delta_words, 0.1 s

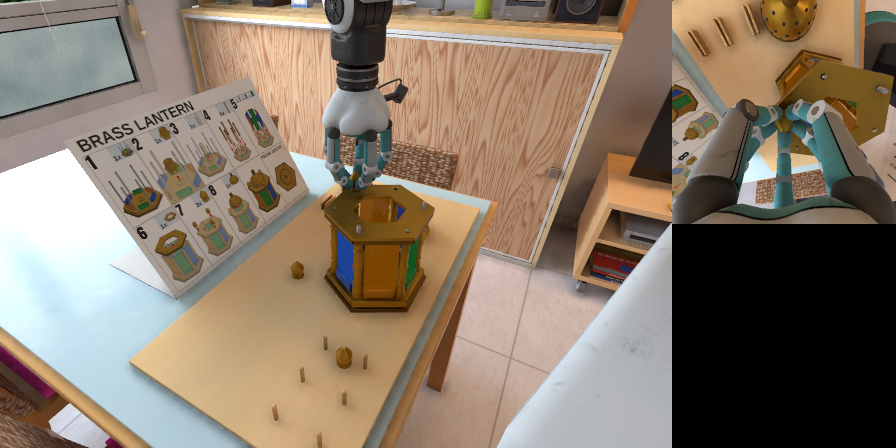R 29 303 562, 0 100 0, -22 0 -98, 18, tips 0 -17 146, 16 -6 146, 10 13 147, -10 14 146, -16 -5 147. Camera 488, -1 58 82, 100 1 0

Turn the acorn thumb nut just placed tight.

R right 0 cw 27 close 15t500510494i486505492m490486491r509488492l516505491
